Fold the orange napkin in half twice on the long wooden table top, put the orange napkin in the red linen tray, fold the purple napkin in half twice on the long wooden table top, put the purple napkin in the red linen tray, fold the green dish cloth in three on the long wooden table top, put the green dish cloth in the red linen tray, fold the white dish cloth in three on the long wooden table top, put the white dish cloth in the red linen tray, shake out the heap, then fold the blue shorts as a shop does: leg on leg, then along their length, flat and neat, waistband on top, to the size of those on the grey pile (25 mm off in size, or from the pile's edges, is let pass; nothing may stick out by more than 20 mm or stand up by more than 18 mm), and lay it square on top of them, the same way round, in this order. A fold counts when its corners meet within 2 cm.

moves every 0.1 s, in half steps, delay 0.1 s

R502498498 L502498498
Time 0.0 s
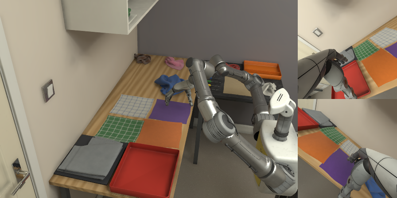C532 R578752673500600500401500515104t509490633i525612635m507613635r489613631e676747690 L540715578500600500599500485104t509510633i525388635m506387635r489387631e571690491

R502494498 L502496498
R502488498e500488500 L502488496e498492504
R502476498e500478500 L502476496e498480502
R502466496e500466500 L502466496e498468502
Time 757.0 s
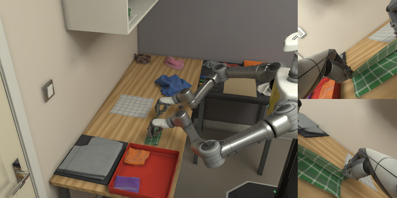C532 R516785656467594508409466523000t518547635i525556636m507555636r489551631e623735704 L505785601467594508591534477000t517457635i526448635m509446637r489449632e573739506

Rt504529486 Lt504469486
R504498500500500502500t504529486 L504500498500500502500t504469486
R508500498500500504500t504529486 L508502496500500504500t504469486
R512504498502500506500t504529486 L510506496502500506500t504469486
R514506498502500508500t504529486 L512508496502500508500t504469486
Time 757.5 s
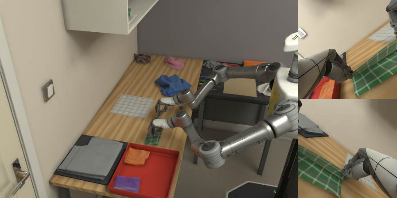C532 R517786655465593509410464523000t518547635i525555636m507555636r489551631e624736704 L506786601465593509590536477000t517457635i526448635m509446637r489449632e573740506

R514510498502500508500t504530486 L514512496502500508500t504469486
R516512498502500510500t504530486 L516512494502500510500t504469486e510516494
R516512496502500510500t504530486 L514514494502500510500t504469486e510516494
R516514496502500510500t504530486 L514514494502500510500t504469486e510520496
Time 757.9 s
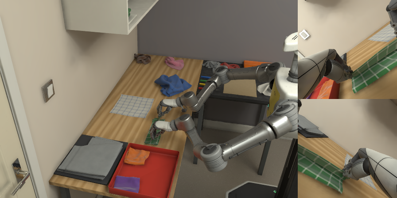C532 R520788655459591510412458522000t518547635i525555636m507555636r489551631e627740705 L508788601459590510588543478000t517457635i526448635m509446637r489449632e575744504

R516514496502500510500t504530486 L514516496502500508500t504469486e510520496
R514514496502500508500t504530486 L514516496502500506500t504469486
R512512498t504530486 L512514496502500506500t504469486
R514514498502500504500t504530486e506510498 L512514496t504469486
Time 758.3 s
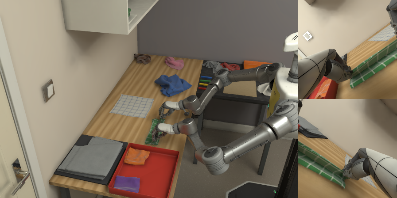C532 R522791654454588511414453522000t518547635i525555636m507555636r489551631e630744704 L511792600454588511585547479000t517457635i526449635m509446637r489449632e577747503

R512514498502500504500t504530486e506510498 L510514496502500504500t504469486
R510514498500500504500t504530486e504512496 L508512496t504469486
R508512498500500504500t504530486 L506510496500500504500t504469486
R506506498t504530486 L506508496t504469486
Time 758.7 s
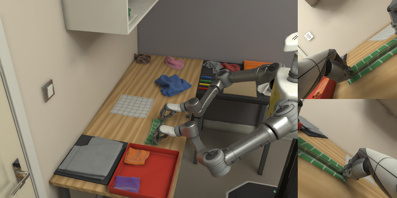C532 R524795654452587512416451521000t518547635i525555636m507554636r489551631e631747704 L512794600452587512584549479000t517457635i526449635m509446637r489449632e579750503

R504502500t504530486 Lt504469486
R502500500t504530486 Lt504469486
Rt504530486 Lt504469486
R502498500t504530486 Lt504469486
Rt504529486 Lt504469486
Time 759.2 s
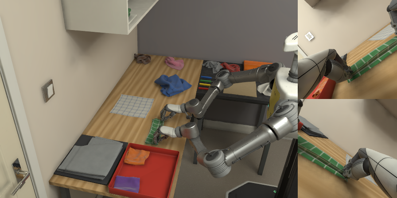C532 R524795654452587512416450521000t518547635i525555636m507554636r489551631e631747704 L512795600452587512584550479000t517457635i526449635m509446637r489449632e579750503

R502498500500500496500t502522490i497486494m499495497r500504501 L502498498500500496500t503476490i496510496m497507495r500496500
R504496500498500490500t499503497i500503500m499507499r500509500 L504498498498500490500t500495496i499493501m498495498r500491500
R506496500496500486500t498486499i501514500m500517500r500519500 L504496496496500486500t498511499i500483501m498485499r500481500
R506496498496500486500t497482500i499517500m500517500r500514500 L504496496496500486500t498515500i500482500m499485500r500486500
R504496498496500486500t497481500i498515498m500512500r500510500 L506494498496500486500t497516501i499484499m499486500r500490500
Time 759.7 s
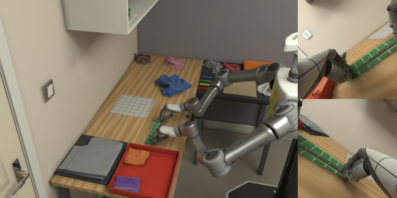C532 R525795654458590510412457522007t517541634i526563636m507566635r489565631e630744705 L513795599458590510588543478007t517461633i525438636m507437636r489435632e578748503

R504494498498500486500t499492500i499506499m500504500r500506500 L506496500496500484500t499507500i499493499m500494499r500495500
R506496498496500484500r500504500 L506496500496500484500
R506496498496500484500 L506496500498500486500t500499500i500501500
R504496498496500486500m500499500 L504496500498500486500
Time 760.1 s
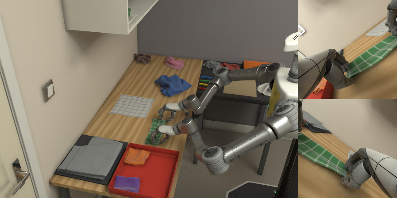C532 R526795653469595508408468523028t515528634i525573635m507573635r489573631e628741705 L514795599469595508592532477028t515471634i524427635m507428635r489428632e576745503

R504496498498500486500i500499500e486476498 L504496500496500486500e488478508
R504496500498500490500 L504496498496500490500
hold
hold
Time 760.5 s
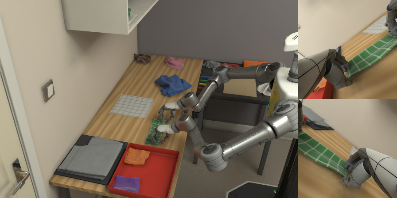C532 R526795653476597506406476524027t515529634i525572635m507572635r489573631e626737705 L515795599476597506594524476027t515471634i524428635m507428635r489428632e575742504

R502498498 L502498500
hold
R506498498500500498500 L506500498500500498500
R512498498500500494500 L512500498500500494500
R516498496498500492500 L516498496498500492500
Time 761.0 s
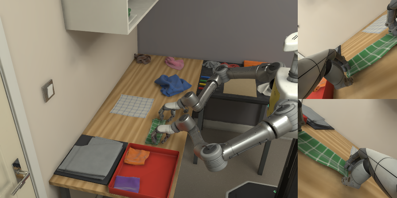C532 R528795653478597506406478524027t515529634i525572635m507572635r489573631e626737706 L516795599478597506595522476027t515471634i524428635m507428635r489428632e575742504

R518498494498500490500 L518496496496500490500
R518496496496500486500 L520494494496500486500
R518492496496500486500 L518492494496500486500
R516482496498500486500 L514482496498500486500
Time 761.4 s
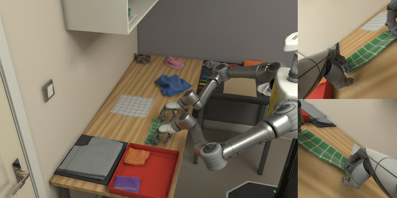C532 R531795652487599503404487524027t515529634i525572635m507572635r489573631e626734707 L520795597487599503596513476027t515471634i524428635m507428635r489428632e574739503

R512474496498500488500 L510472498498500488500
R506470498498500490500 L506470500498500490500
R502472500e488472500 L504472500498500494500e488474506
R498472500498500496500 L500472500498500496500
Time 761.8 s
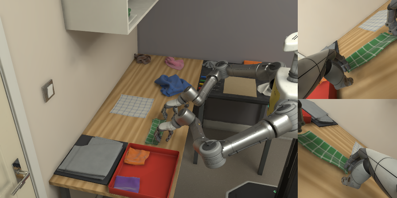C532 R533790652494600502403493525027t515529634i525572635m507572635r489573631e624729707 L521790597494600502597506476027t515471634i524428635m507428635r489428632e572734503

R496472500498498496500 L496474500498500496500
R496474500500500496500 L494474502
R492474502500500496500 L492474502500500498500
R488474502 L490474502500500496500
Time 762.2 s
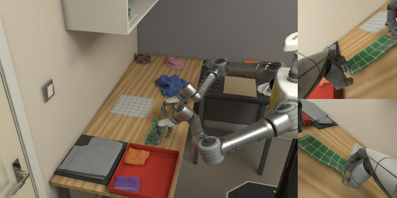C532 R532785652497600501403497524027t515529634i525572635m507572635r489573631e623725707 L520785598496600501597504476027t515471634i524428635m507428635r489428632e570731504

R486472504500500496500 L486474502498500496500
R484474504500500496500 L484476504
R484478504 L482478504500500498500
R486482504500500498500 L484480504500500498500
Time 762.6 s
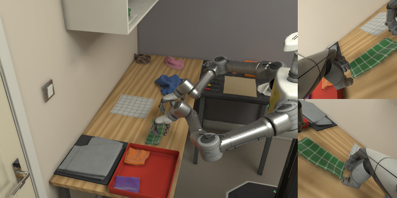C532 R528780653499600500403499524027t515529634i525572635m507572635r489573631e621721706 L516780598499600500597501476027t515471634i524428635m507428635r489428632e569727506

R488486502 L488484502
R494492500
L500496500500500500500
R502496500
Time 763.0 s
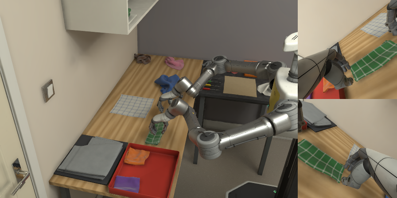C532 R526778653500600500403500524027t515529634i525572635m507572635r489573631e619720705 L515778599500600500597500476027t515471634i524428635m507428635r489428632e568726507

hold
hold
hold
R498502498498500500500t499497500i500504500m500504500r500504500 L498502504502500500500t499503500i500497500m500497500r500496500
R492508496496500502500t499496500i500505500m500505500 L492506508t499504500i500496500m500496500r500495500
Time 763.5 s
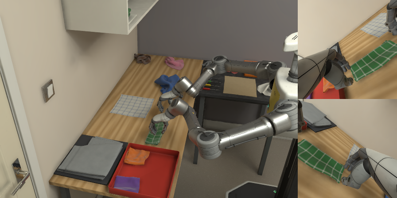C532 R526778653500600500403500524029t515528634i525573635m507573635r489574631e619720705 L514778599500600501597500476028t515471634i524427635m507427635r489427632e568726507

R486514496494500502500m500504500 L486510512504500498500
R482516496494500502500 L482514514508500498500
R480520496492500504500 L482520516510500500500t500501500
R480524494492500504500 L480524514510500500500
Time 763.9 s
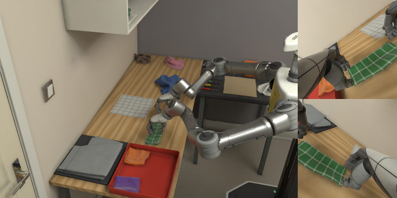C532 R522782652498600495403500524036t514525634i525577635m507577635r489577631e619724703 L511782603501600505597500476035t514475634i524424635m507424635r489423632e568729510

R482526496490500504500 L480524512508500500500e502516516
R482526500492500504500 L482524510508500500500e502514514
R484528502494500504500 L482526508508500500500e504518514
R486528502 L484530506506500500500e504520514
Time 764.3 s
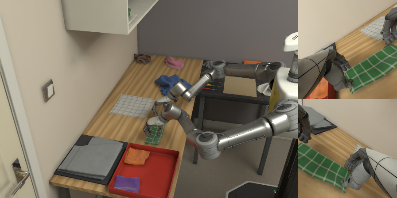C532 R517788652496599489403499524036t514525634i525577635m507577635r489577631e618728701 L506788605502599511597501475035t514475634i524424635m507424635r489423632e569732512

R488530502498500502500 L486532504
R490532502e492514484 L488534502
R494530502 L492530500
R498526500 L498528500
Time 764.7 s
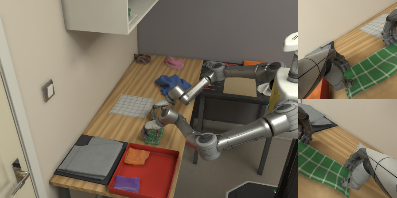C532 R515795652496599488403499524036t514525634i525577635m507577635r489577631e617731699 L503795606502599512597501475035t514475634i524424635m507424635r489423632e570735515

R502520500 L502522500
R502512500 L502516500
R502506500
hold
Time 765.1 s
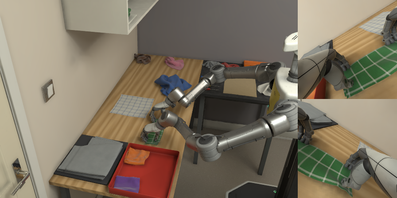C532 R515798652495599489403498524036t514525634i525577635m507576635r489577631e618733698 L503798606502599512597501475035t514475634i524424635m507424635r489423632e570738516

R502504500 Lm500500501
hold
L504504498
R510504498 L510504498
R516504496 L516504496
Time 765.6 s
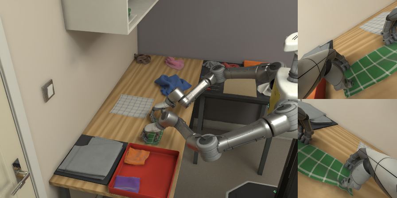C532 R515798652495599489403498524036t514525634i525577635m507577635r489577631e618733698 L503798606502599512597501475035t514475634i524424635m507424635r489423632e571738515

R526502494t500500501 L524504494
R532502492t500501500r500499500 L532504492m499499500
R538504492t500505499i500498500m500499500r500496500 L538504490
R540504490t501509498i499495499m500497499r500495500 L542504490
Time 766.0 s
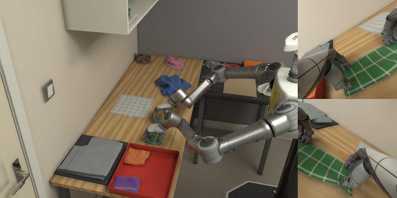C532 R521798651495599489403498524033t515527634i525576635m507577635r489576631e621735701 L509798605501599512597502475035t515474634i524424635m506423635r489423632e572739511

R542504490t500506499m500497500 L542504488t500502500m500500501e506504478
R542502492t500502500i500498500 L542504488e506504480
R542502490t499499501r500498500 L544504490m500501501e508506480
R542502490t499498501r500498500 L544504490
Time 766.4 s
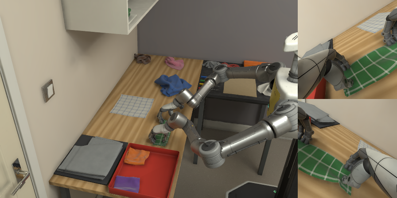C532 R529798649495599489403497524025t516532633i525573635m507574635r489572631e625736705 L517798603501599512597502475035t514474634i524424635m506423635r489423632e573740506

R542502490r500497500 L542504488t500502500
R542502490e514502512 L542504488500500498500m500501500
R542502490e512500512 L542504490
R542502492t500499500 L542504490t500502501
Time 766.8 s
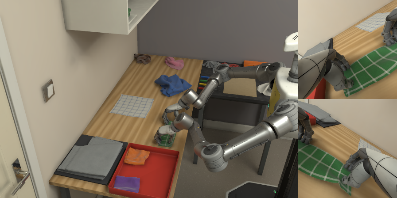C532 R537798646495599489403498524026t515531634i525573635m507574635r489569631e629737708 L525798600501599512597502476036t514475634i524424635m506423635r489423632e575742502

R542502492 L542504490t500501500r500501500
R542502490t500498500 L544504488t500495500i500502500m500502500r500505500
R542504490 L544504488t501490498i500505499m500504499r500506500
R542504490 L542504488t500491498i500505499e508504486
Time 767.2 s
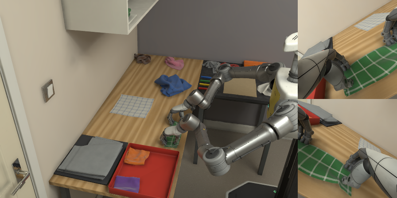C532 R545798644495599489403498524027t515530634i525573635m507574635r489569631e632738710 L534798598501599512597502475029t515471633i524426635m506425635r489427632e577744498

R540502490 L538504490t500496499r500504500e506502488
R536502492 L534502492t499501500e506504490
R528504494i500501500 L528502494t499503501i500499501e504506494
R522504496 L522502494t499504501m500500501e504504496
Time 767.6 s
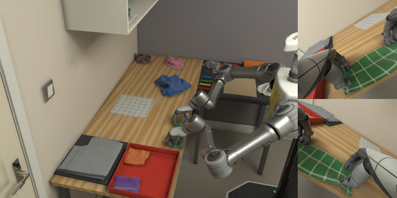C532 R552798643495599489403498524028t515530634i525573635m507574635r489569631e635739712 L540798597501599512597502475024t516468633i524429634m506427634r489430632e579745496

Lr500501500
Lr500502500
R504502500
hold
Lt499502501i500499500
hold
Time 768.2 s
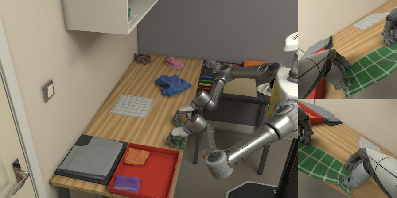C532 R553798642495599489403498524028t515530634i525574635m507574635r489569631e636739712 L542798596501599512597502475027t515470634i524427635m506427635r489432632e579745495

R504502500 L506502498
R508502498 L510502496m500501500
R514502498 L512504496t500501500i500501500
R516502498 L514504496
R516504496 L514502496m500500501
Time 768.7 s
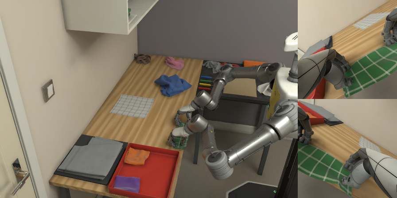C532 R555798642495599489403498524028t515530634i525574635m507574635r489569631e636740713 L543798596501599512597502475026t515470634i524428635m506428634r489432632e579745495

R516504496 L514502496
R514502498 L512504496r500501500
R510502498
hold
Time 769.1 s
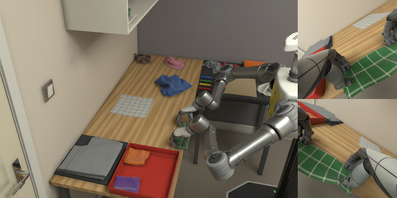C532 R557798642495599489403498524028t515530634i525574635m507574635r489569631e637740713 L545798596501599512597502475026t515470634i524428635m506428635r489432632e580746494

hold
R502496500500500500500 L504496498500500500500
R504488500500500502500 L504488498500500502500
R504480500500500504500e496486504 L502480498502500504500
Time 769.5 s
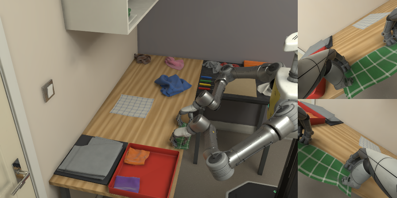C532 R557797642495599489403497524028t515529634i525574635m507574635r489569631e638740713 L545797596501599512597502475027t515471634i524428635m506428635r489433632e580746494

R504474498502500506500e496486504 L504474498502500506500m500501500
R506472500506502510500t499496501i500502501m500502501r500508500 L508472496500498512500t499504500i500496500m500496500r500491500
R510474502510502514500i500503500 L510474494498498518500
R516480506512502518500i500502500m500502500 L514480490496498522500r500492500
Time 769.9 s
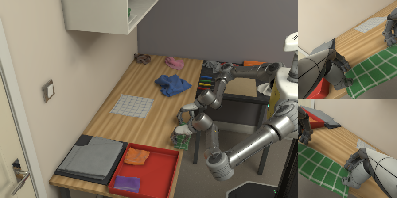C532 R558792642487599493404490525033t515527634i525575635m507575636r489575631e638739714 L546792595492599513597511476033t515474634i524425635m506425636r489426632e580745493

R522482506514502518500t500498500 L516482486496498522500e504504496
R526484508514502518500 L522484484496498522500e504504492
R526486506514502518500 L522486482496498522500
R528492504514502520500 L524492484496500522500
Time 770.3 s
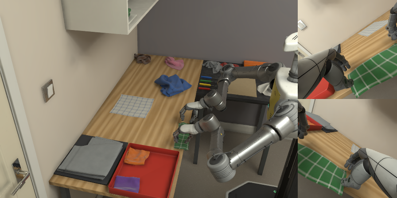C532 R562788644474597503406474524035t514525634i525576635m507576635r489577631e641742715 L549788591476597510594526477035t514475634i524424635m506424636r489423632e581747492

R528496500512500520500 L524496486498500522500
R526500498510500520500 L526500490500498522500
R526504496508500520500e516524496 L526502492504498522500
R526506496506500522500e516522496 L524506494506500522500
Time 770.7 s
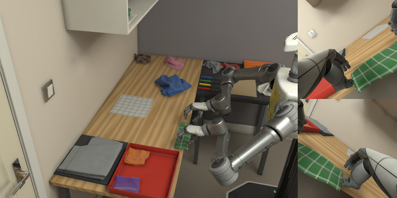C532 R567788644460591510412459522035t514525634i525576635m507576635r489577631e645747715 L553788589460591510589541478035t514475634i524424635m506424636r489423632e585752490

R526506494506500522500 L526508494504500522500
R524508494504500520500 L524508494504500522500
R522508494504500518500 L522508494504500518500
R518508492504500514500 L520508496504500514500
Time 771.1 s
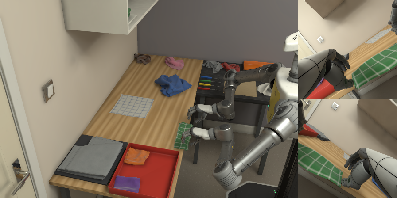C532 R571789643447584513419445520035t514525634i525576635m507576635r489577631e649752714 L558789588447584513581555480035t514475634i524424635m506424636r489423632e589757490

R514506494502500510500 L516506498502500510500e506508502
R508502496
R504500498500500502500 L502500500500500502500
R502500500
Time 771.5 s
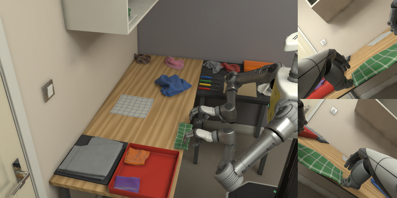C532 R573790642443581514422441520035t514525634i525576635m507576635r489577631e650754713 L559790588443581514578559480035t514475634i524424635m506424636r489423632e590759490

hold
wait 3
R500500500
hold
R502498500
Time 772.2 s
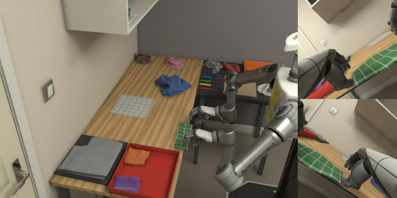C532 R573790643443581514422441520035t514525634i525576635m507576635r489577631e650754713 L559790588443581514578559480035t514475634i524424635m506424636r489423632e590759490

hold
R502498500
R502500500502500502500t500497500i500503500m500503500r500503500 L502500498502500502500t499504500i500496500m500496500r500496500
R504504500502500506500t499494499i500507500m500507500r500507500 L504504498502500506500t499507500i500493500m500493500r500493500
R506510498502500510500 L506510498502500510500t499506500
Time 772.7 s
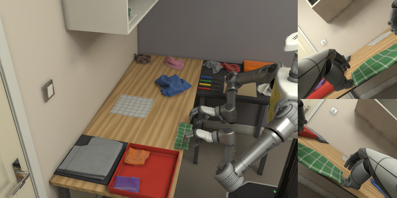C532 R573790643441580515423440519041t514522634i525579635m507579635r489580631e651755713 L559790588442580515577560481042t514478634i524420635m506420636r489419632e591759489

R508516498502500514500t499496500 L508516498504500514500
R508520498504500518500t500499500 L508520498504500518500
R508522498506500520500e506520488 L508522498504500520500
R506522496506500522500e502520488 L506524498506500522500
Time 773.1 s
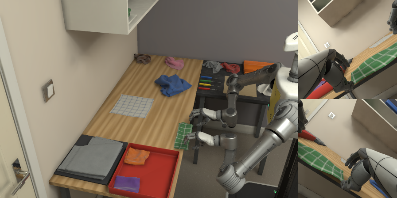C532 R574794642432572517431430517048t513519634i525583635m507583635r489584631e653759711 L560794587432572517569570482048t513481634i524417635m506417636r489416632e594763490

R506522498504500522500e504520486 L506524498506500522500
R504524498504500520500 L504522500506500522500
R502522500506500522500 L502522500506500520500
R498524500506500522500 L500524500504500520500e504512514
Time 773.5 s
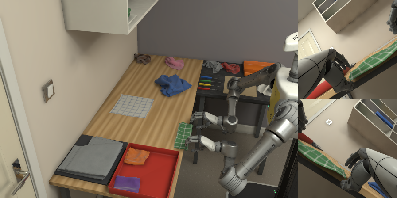C532 R574799642422559520443419514048t513519634i525583635m507583635r489584631e654764708 L560799587422559520557581486048t513481634i524417635m506417636r489416632e597767492

R496524500504500522500 L496524500504500522500e502512518
R492520502504500520500 L492520502506500522500e502512518
R490514502506500520500 L490514502506500520500
R488506502504500516500 L488506502504500516500
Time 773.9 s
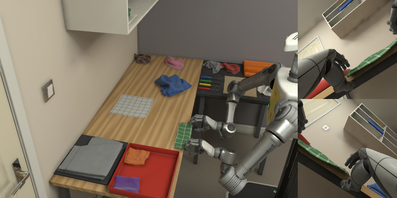C532 R572803643414545522456411511048t513519634i525583635m507583635r489584631e653768704 L558802588413545522544589489048t513481634i524417635m506417636r489416632e597770495

R484500504502500512500 L484502504502500512500
R484496504502500510500 L484498504502500510500
R486496504502500508500 L486496504502500506500
R492498502 L492496502
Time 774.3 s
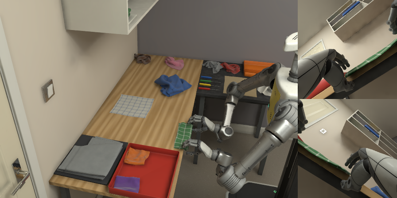C532 R569802644410538523463407509048t513519634i525583635m507583635r489584631e652769702 L555802589410538523537592491048t513481634i524417635m506417636r489416632e597771498

R498498500 L498498500500500502500
L500498498
hold
hold
Rt500503500i500497500m500497500r500496500 Lt501496500i500503500m500504500r500504500
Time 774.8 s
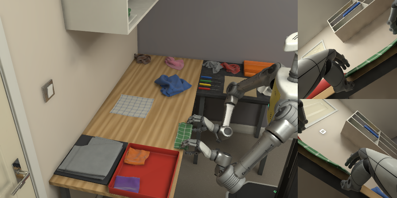C532 R568802644410538523464407509048t513519634i525583635m507583635r489584631e652769702 L554802589410537523536593491048t513481634i524417635m506417636r489416632e597771498

Rt501505500i500496500m500495500r500495500 Lt501495500i500504500m500506499r500506500
R502496500i500496500r500495500 L502496500t501495500i500504500
Rt501504500i500496500m500495500r500495500 Lt501496500i500504500m500505500r500506500
Ri500496500m500495500r500495500 Li500504500m500504500r500506500
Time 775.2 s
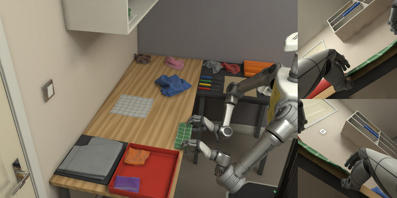C532 R568802644410538523464407509038t514524634i525578635m507578635r489578631e652768702 L554802589410537523536593491038t514476634i524422635m506423635r489423632e597770498

Rt500503500i500496500m500495500r500495500 Lt500497500i500504500m500504500r500506500
Rt500503500i500496500m500495500r500495500 Lt500497500i500504500m500505500r500506500
Rt500503500i500496500m500495500r500495500 Lt501497500i500504500r500506500
Rt500503500i500496500m500495500r500495500 Lt501497500i500504500m500504500r500506500
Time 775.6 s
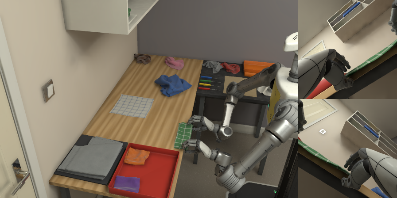C532 R568802644410538523464407509029t515527634i525573635m507571635r489571631e652768702 L554802589410537523536593491029t515473634i524427635m506429635r489431632e597770498

Rt500503500i500496500m500495500r500495500 Lt501496500i500504500m500505500r500506500
Rt501503500i500496500m500495500r500495500 Li500504500r500506500
Rt501504500i500496500m500495500r500495500 Lt501496500i500504500m500505500r500506499
Ri500496500m500495500r500495500 Lt501496500i500504500m500505500r500506499
